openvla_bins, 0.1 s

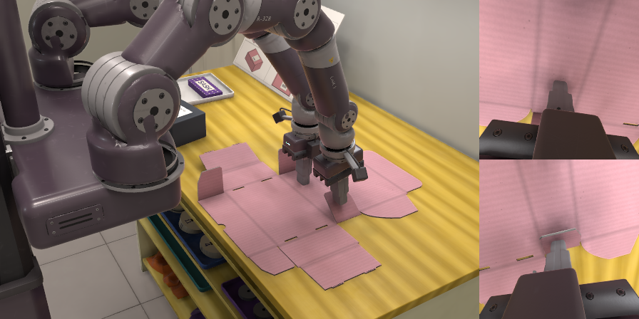R 216 81 1214, 14 76 63, 85 -42 32, 0. L 152 45 1343, 0 86 51, -87 25 -42, 0. Base. Camera 737, -1 -86 -51

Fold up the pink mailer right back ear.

127 131 133 128 128 128 1 128 128 128 128 128 128 0 128 128 128
